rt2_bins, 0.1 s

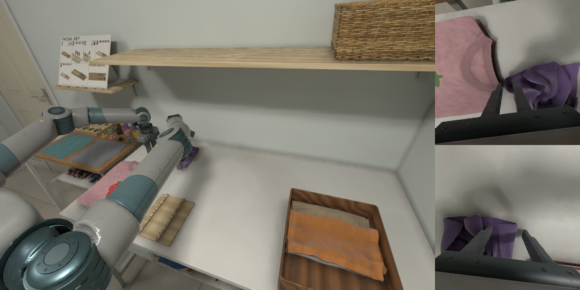R 784 -21 825, 0 0 -100, -100 2 0, 84. L 746 139 861, 0 0 -100, 100 -2 0, 29. Base. Camera 1 -575 1533, 77 33 -54, 35 -93 -7

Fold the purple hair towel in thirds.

0 129 128 128 128 128 128 96 128 128 134 128 129 128 187 128 128 128
